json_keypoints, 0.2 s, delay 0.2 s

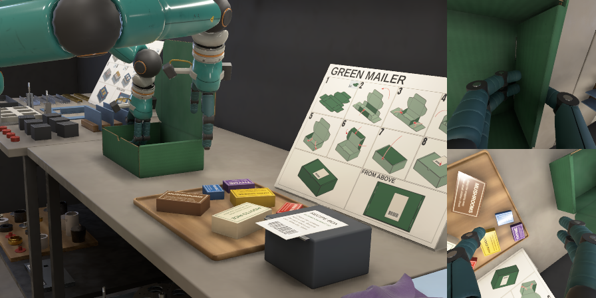R 507 -308 158, 13 35 -93, 35 86 37, 113, tips 0 -65 146, 12 64 147, -12 64 147. L 542 136 32, -1 40 -92, 0 92 40, 5, tips 0 14 145, 12 -8 143, -12 -9 143. Base. Camera -77 -1351 385, 50 83 -23, 86 -52 1
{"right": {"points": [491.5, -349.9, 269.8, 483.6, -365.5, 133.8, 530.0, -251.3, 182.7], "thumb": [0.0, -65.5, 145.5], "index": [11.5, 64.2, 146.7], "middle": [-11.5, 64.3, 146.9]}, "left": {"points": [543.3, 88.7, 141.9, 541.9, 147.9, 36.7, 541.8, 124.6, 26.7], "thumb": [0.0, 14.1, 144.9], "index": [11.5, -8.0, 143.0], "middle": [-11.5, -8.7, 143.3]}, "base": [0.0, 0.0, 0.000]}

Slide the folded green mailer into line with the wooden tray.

{"right": {"points": [477.8, -425.5, 259.1, 440.5, -451.4, 128.9, 539.4, -361.5, 153.6], "thumb": [0.0, -66.4, 145.5], "index": [11.5, 66.2, 146.7], "middle": [-11.5, 66.2, 146.9]}, "left": {"points": [542.2, 94.9, 138.6, 542.4, 150.8, 31.5, 541.8, 124.8, 21.5], "thumb": [0.0, 14.6, 144.4], "index": [11.5, -10.0, 143.1], "middle": [-11.5, -10.7, 143.4]}}
